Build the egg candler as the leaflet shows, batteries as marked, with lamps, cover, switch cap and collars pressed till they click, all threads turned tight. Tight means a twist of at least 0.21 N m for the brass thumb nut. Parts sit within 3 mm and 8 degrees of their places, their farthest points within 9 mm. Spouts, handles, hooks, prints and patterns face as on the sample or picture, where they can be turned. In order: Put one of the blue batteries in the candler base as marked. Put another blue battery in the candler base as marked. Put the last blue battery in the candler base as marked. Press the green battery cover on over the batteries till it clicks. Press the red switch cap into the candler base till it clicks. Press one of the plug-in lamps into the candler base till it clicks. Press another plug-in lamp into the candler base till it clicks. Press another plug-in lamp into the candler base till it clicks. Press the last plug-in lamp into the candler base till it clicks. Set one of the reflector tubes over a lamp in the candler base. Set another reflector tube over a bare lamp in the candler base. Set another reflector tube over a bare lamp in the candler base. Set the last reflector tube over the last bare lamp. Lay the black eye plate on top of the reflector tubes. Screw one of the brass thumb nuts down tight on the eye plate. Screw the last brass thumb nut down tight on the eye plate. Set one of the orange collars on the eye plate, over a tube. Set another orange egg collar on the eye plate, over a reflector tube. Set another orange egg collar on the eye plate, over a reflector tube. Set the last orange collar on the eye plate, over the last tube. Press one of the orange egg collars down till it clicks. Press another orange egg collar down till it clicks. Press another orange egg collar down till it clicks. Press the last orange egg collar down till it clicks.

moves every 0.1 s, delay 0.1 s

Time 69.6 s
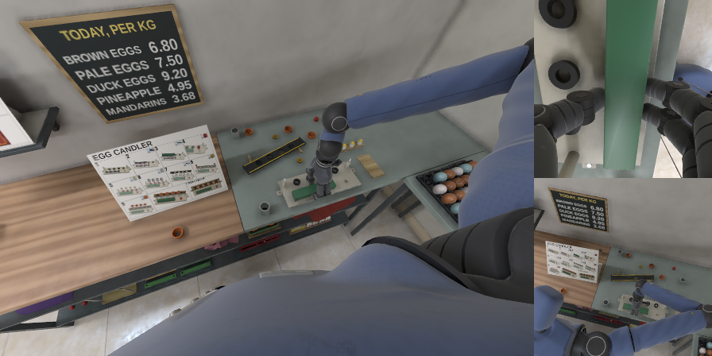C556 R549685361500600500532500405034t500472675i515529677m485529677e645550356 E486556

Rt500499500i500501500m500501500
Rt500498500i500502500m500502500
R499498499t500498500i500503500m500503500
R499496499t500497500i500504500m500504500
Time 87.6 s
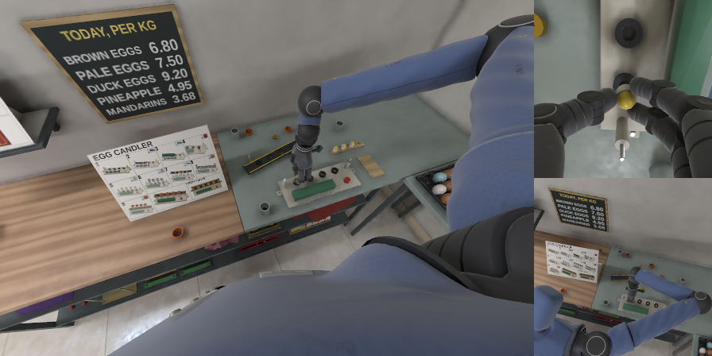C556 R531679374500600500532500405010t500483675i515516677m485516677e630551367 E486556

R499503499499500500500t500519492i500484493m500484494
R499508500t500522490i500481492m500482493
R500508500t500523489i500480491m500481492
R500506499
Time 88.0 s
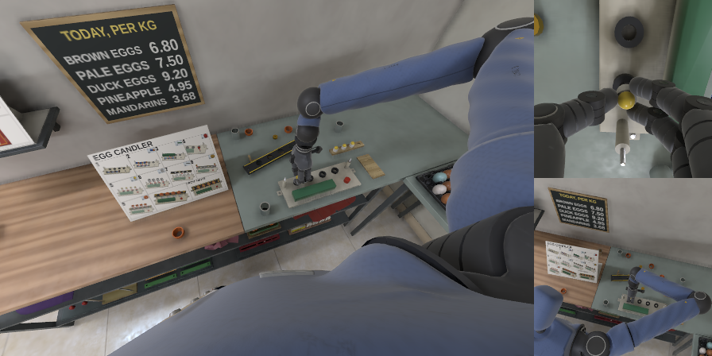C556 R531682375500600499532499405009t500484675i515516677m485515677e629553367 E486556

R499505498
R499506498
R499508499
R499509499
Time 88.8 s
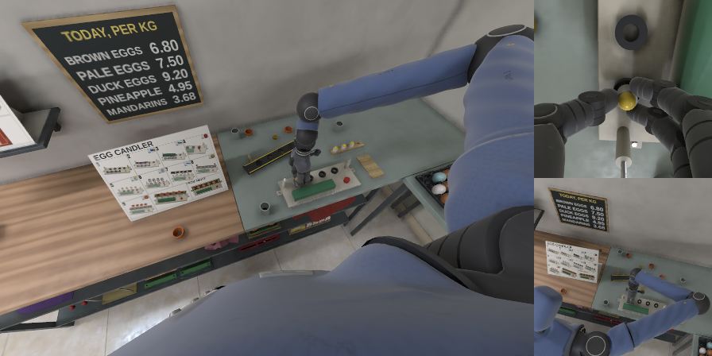C556 R531686376500600499532499405008t500485674i515516676m485515677e629555369 E486556

R500512498
hold
R500511498e499504500
R500503498
R500495498
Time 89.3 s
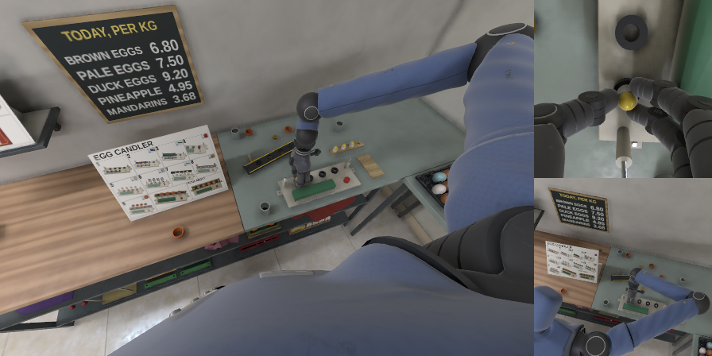C556 R531685375500600499532499405008t500485674i515516676m485515677e629554369 E486556

R500494498
hold
hold
R499497498t500512495i500490496m500490496
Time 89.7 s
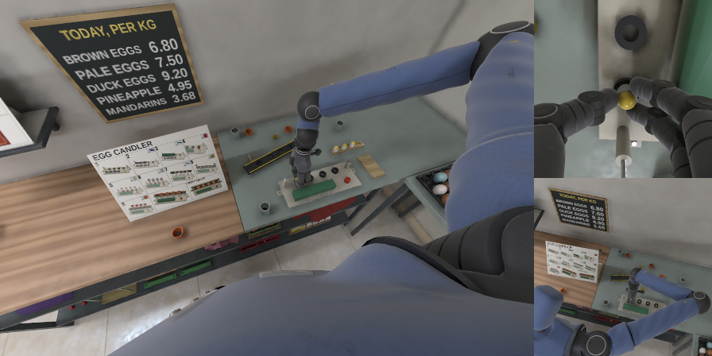C557 R531685374500600499532499405009t500484675i515516677m485515677e629554367 E486556

R499498499t500501500i500501500m500501500
R499498499t500499500i500502500m500502500
Rt500498500i500503500m500503500
Rt500497500i500503500m500503500
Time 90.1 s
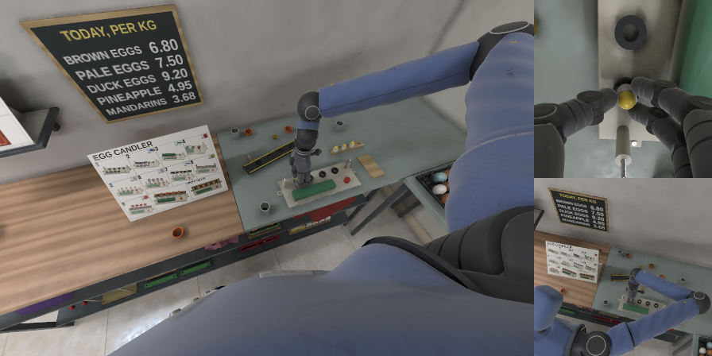C556 R531685374500600499532499405014t500482675i515518677m485517678e629554368 E486556

R500496499t500495500i500505500m500507500
R500486500t500493500i500506500m500508500
R503476502t500495501i500504501m500505501
R512468510
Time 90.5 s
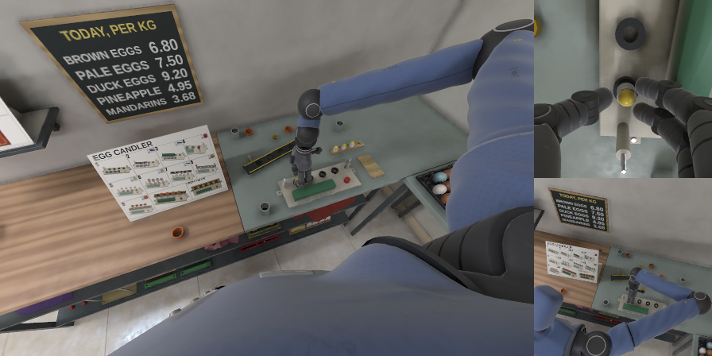C556 R532680375500600499532500405026t500475676i515524677m485524678e631551367 E486556

R523467520t500498501i500502501m500501500e524479483
R532474529i500501500
R538485535
R540496537t500499500
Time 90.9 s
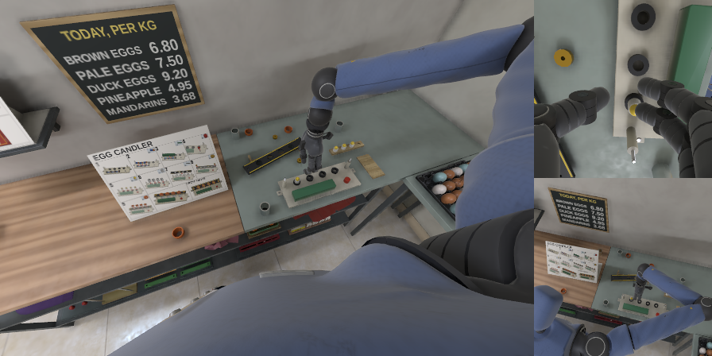C556 R545670387499600499532499405029t500474677i515525678m485525678e641545359 E486556

R541501537e521500482
R540505537e517502485
R540506536e515501487
R541508537
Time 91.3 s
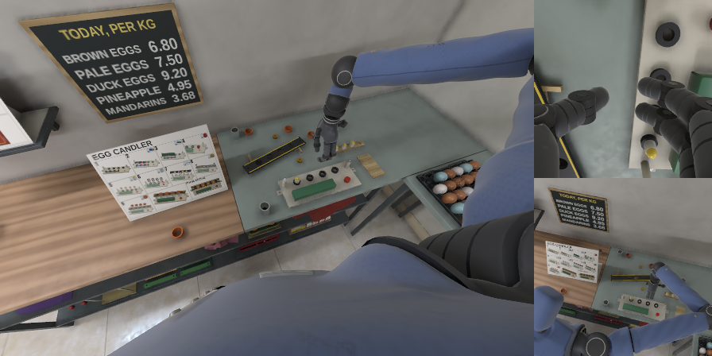C556 R562671403499600499532499405030t500473677i515525678m485525678e648544352 E486556

R540508536502500500500
R540509536
R538507534
R529505526e499502500
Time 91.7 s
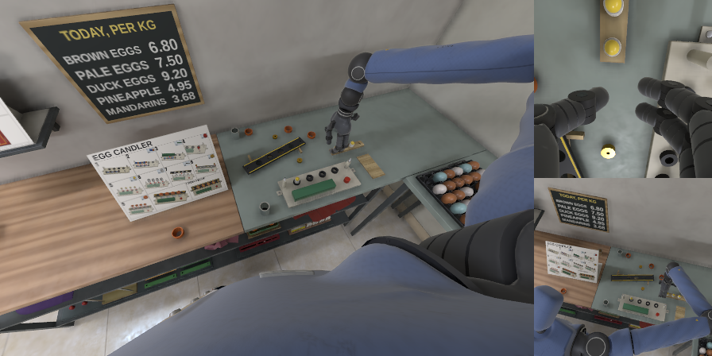C556 R579675418499600499532500405030t500473677i515525678m485525678e652546349 E486556

R520503518
R509500509
hold
hold
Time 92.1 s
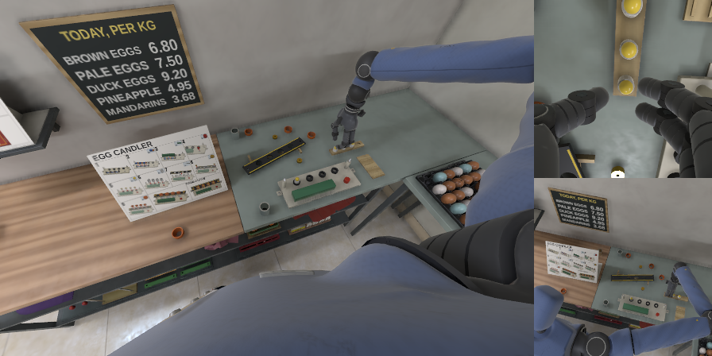C556 R585677424499600500532500405030t500473677i515525678m485525678e652547349 E486556

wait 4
R499499498
hold
R499499499
hold
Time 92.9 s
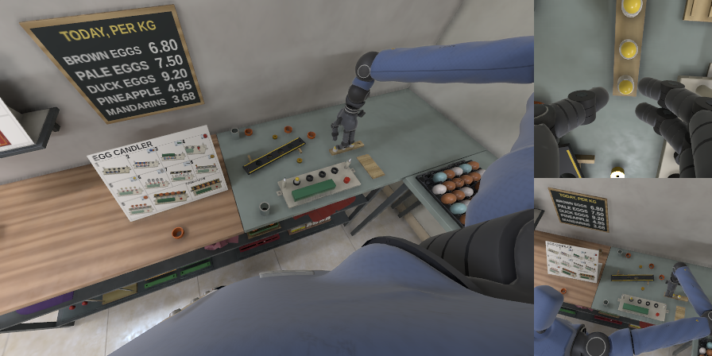C556 R585677424499600500532501405030t500473677i515525678m485525678e652547349 E486556

hold
R499507499
R499516498
R500520498
R500516500t500504500i500496500m500496500
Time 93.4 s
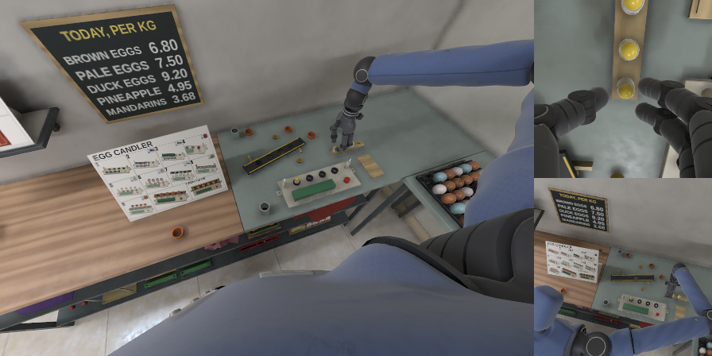C556 R585683424499600500532500405030t500473677i515525678m485525678e650549350 E486556

R500511499t500510500i500495500m500490500
R499504499t500505500i500495500m500496500
R499500498t500505500i500495500m500495500
Rt500503500i500495500m500497500
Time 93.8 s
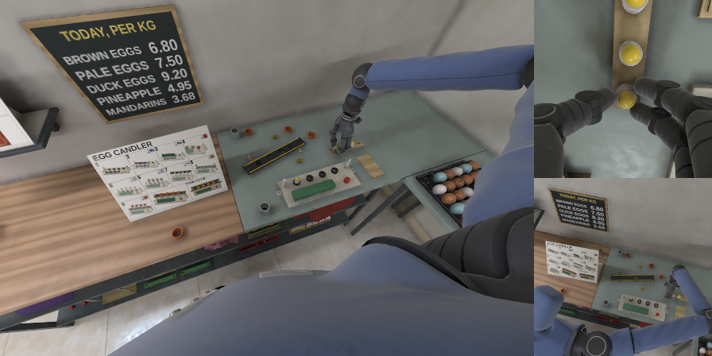C556 R585687424499600500532500405017t500480677i515520678m485519678e650551351 E486556

Rt500502500i500499500m500499500
Rt500507497i500496498m500495498
Rt500512495i500492497m500491497
Rt500515494i500489496m500489496
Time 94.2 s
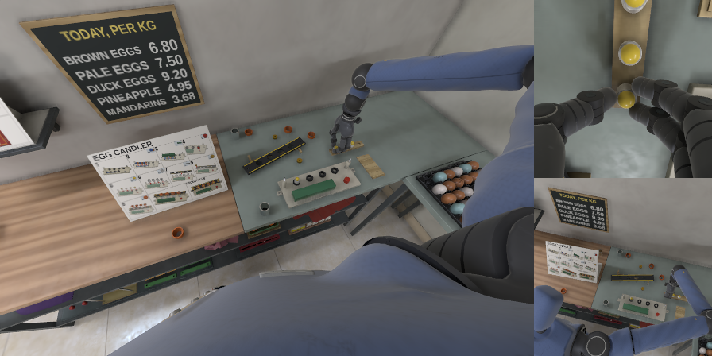C556 R585687424499600500532501405013t500482676i515518678m485517678e650551351 E486556

R499497499
R499490498i500489496m500489496
R497484496
R489482487
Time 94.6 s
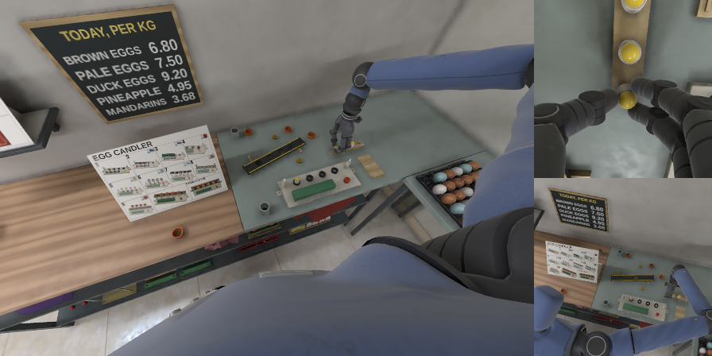C557 R585684423499600500532501405010t500484676i515517677m485516677e651550350 E486556

R480483477
R470486467
R465491461
R463494457
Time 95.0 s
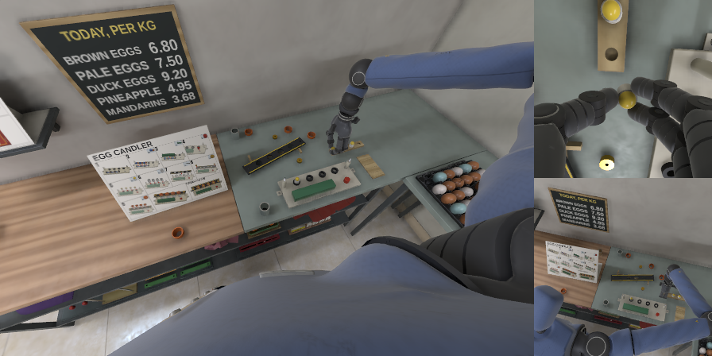C556 R574678411500600501532501405010t500484676i515517677m485516677e652549349 E486556

R463495458
R463496458
R463497458
R464498458
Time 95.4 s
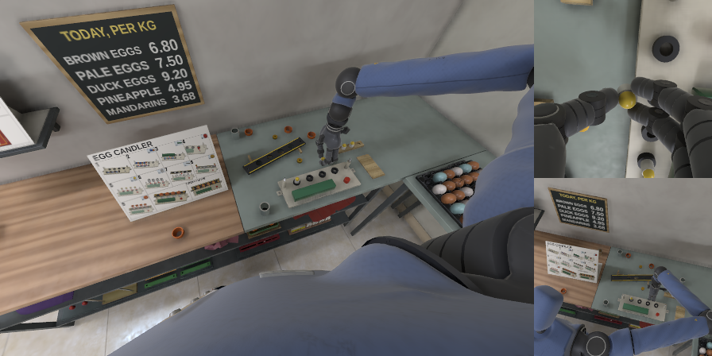C556 R558677393500600501532501405010t500484676i515517677m485516677e649550351 E486556

R467500461e484494515
R474503469
R483504480
R491504489
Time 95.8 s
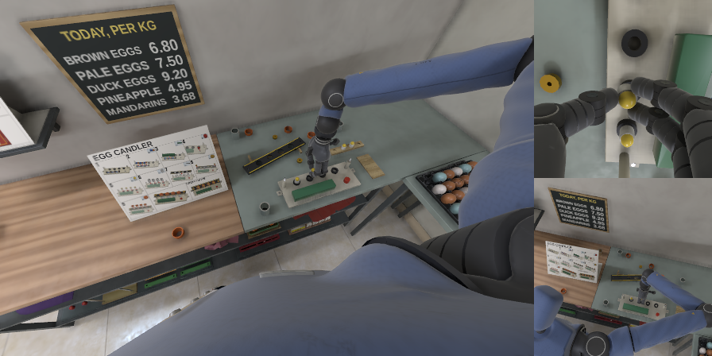C556 R548679381500600501532501405010t500484676i515517677m485516677e644550357 E486556

hold
hold
hold
R499502500497500500500t500515494i500487495m500487495
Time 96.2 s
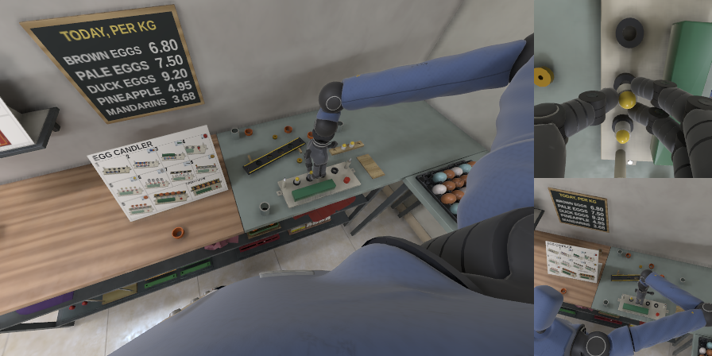C556 R547680380499600500532500405010t500484676i515517677m485516677e643550357 E486556

R499506500495500499500t500521490i500482493m500482493
R499508500t500523489i500481492m500481492
R499507499i500480492m500480492
R500506499
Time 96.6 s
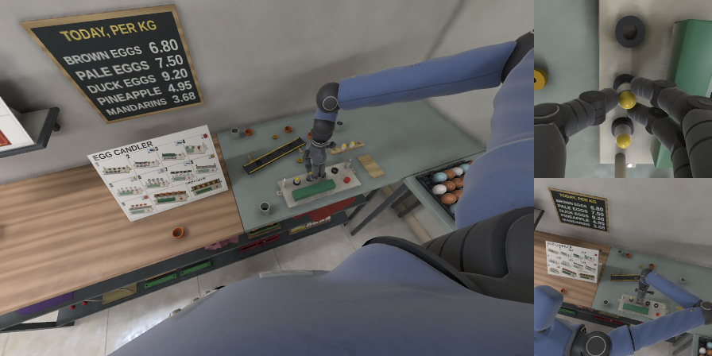C556 R547683380500600496532496405009t500485675i515517677m485516677e641552359 E486556

R500505499
R499507499
R499508499
R499511499
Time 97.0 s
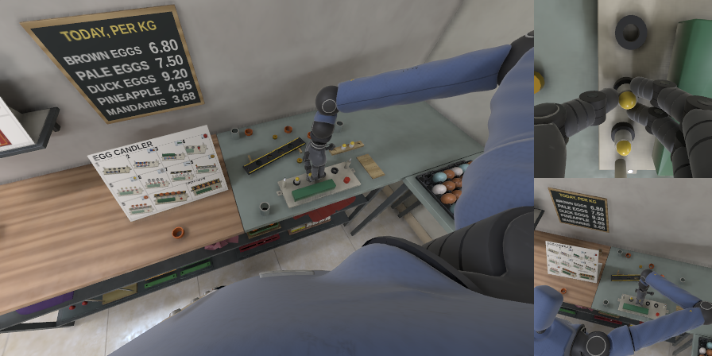C556 R547685381500600496532496405009t500485675i515517677m485515677e640553360 E486556

R499514498t500523488i500481492m500481492
R500514498
R500513498
hold
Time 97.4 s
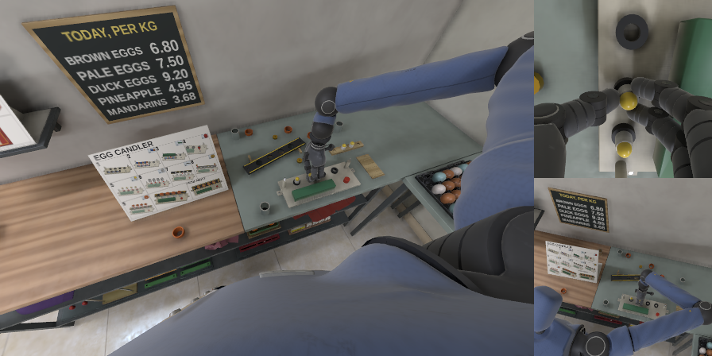C556 R547686382500600496532496405008t500486674i515517676m485515677e640554361 E486556

hold
R500503498e501500499
R500495498e503495498
R500495498
